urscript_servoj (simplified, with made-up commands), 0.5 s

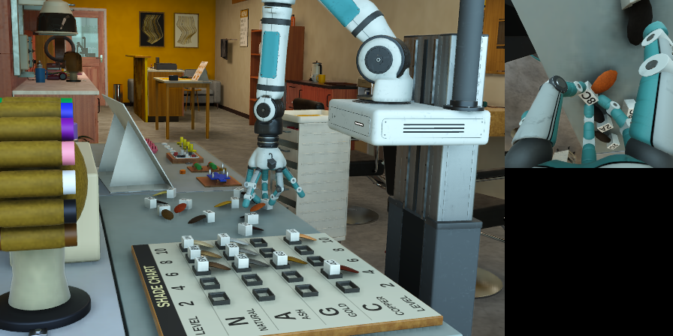R joints 34 36 140 1 3 24, 312 -171 33, 0 0 -100, 50 -87 0, 28, tips 0 -21 145, 105 -34 136, 13 19 146, -13 19 146, -104 -34 136. Torso joints 835. Base. Camera 684 1479 433, -19 -96 -18, -98 19 2
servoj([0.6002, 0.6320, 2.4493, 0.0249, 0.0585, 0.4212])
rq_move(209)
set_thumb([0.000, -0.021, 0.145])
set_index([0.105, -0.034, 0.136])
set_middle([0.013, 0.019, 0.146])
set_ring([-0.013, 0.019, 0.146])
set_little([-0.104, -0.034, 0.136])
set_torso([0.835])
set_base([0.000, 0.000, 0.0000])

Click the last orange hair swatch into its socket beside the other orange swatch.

servoj([0.4334, 0.4531, 2.5225, 0.0004, 0.1644, 0.3030])
rq_move(233)
set_thumb([0.000, 0.004, 0.129])
set_index([0.093, -0.030, 0.143])
set_middle([-0.001, -0.002, 0.132])
set_ring([0.001, -0.001, 0.132])
set_little([-0.095, -0.031, 0.142])
set_base([0.000, 0.000, -0.0001])
